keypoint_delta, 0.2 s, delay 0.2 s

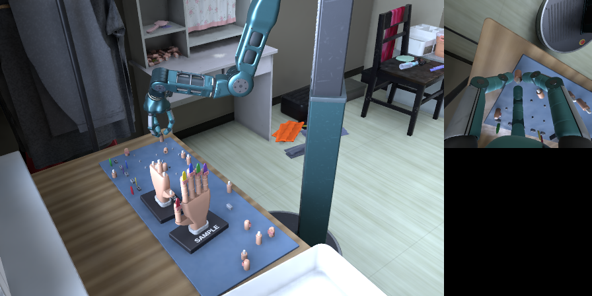R -261 731 1295, 1 100 0, 55 -1 -84, 19, tips 0 -18 152, 15 9 152, -16 9 152. Base. Camera 783, -2 53 85, 100 4 0

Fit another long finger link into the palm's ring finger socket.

R500500500507500490494500510t500507500i495497500m505497500 B500500500
